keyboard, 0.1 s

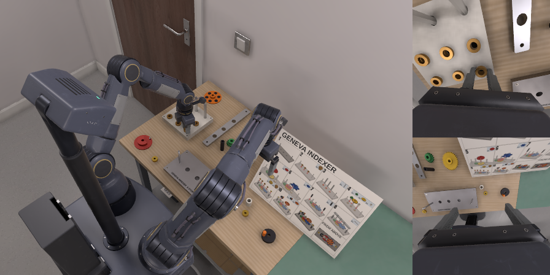R 175 982 664, 0 100 0, 69 0 -72, 110. L -87 1248 1023, 0 100 0, 41 0 -91, 27. Base. Camera 1292, 0 79 61, 100 0 0

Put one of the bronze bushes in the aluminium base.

L> d5 r7 s16 x26
